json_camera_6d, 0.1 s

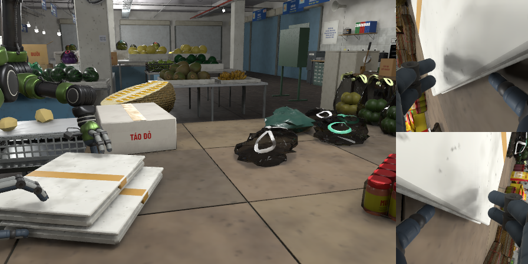R -342 165 641, 72 37 59, 40 -91 8, 66, tips 0 -43 145, 12 40 147, -12 40 147. L -295 80 980, 53 67 -53, -30 73 62, 66, tips 0 42 146, 12 -41 147, -12 -41 147. Camera 380, 0 -97 -25
{"right": {"position": [-0.342, 0.165, 0.641], "rotation": [-0.571, -0.177, 0.801, 0.400, -0.913, 0.083], "gripper": 0.066, "thumb": [0.000, -0.043, 0.145], "index": [0.012, 0.040, 0.147], "middle": [-0.012, 0.040, 0.147]}, "left": {"position": [-0.295, 0.080, 0.980], "rotation": [-0.797, 0.165, -0.581, -0.300, 0.727, 0.617], "gripper": 0.066, "thumb": [0.000, 0.042, 0.146], "index": [0.012, -0.041, 0.147], "middle": [-0.012, -0.041, 0.147]}}

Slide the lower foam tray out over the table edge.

{"right": {"position": [-0.368, 0.163, 0.649], "rotation": [-0.579, -0.202, 0.790, 0.404, -0.913, 0.063], "gripper": 0.051, "thumb": [0.000, -0.035, 0.145], "index": [0.012, 0.041, 0.147], "middle": [-0.012, 0.041, 0.147]}, "left": {"position": [-0.310, 0.080, 0.976], "rotation": [-0.817, 0.148, -0.557, -0.286, 0.735, 0.615], "gripper": 0.051, "thumb": [0.000, 0.038, 0.146], "index": [0.012, -0.040, 0.147], "middle": [-0.012, -0.040, 0.147]}}
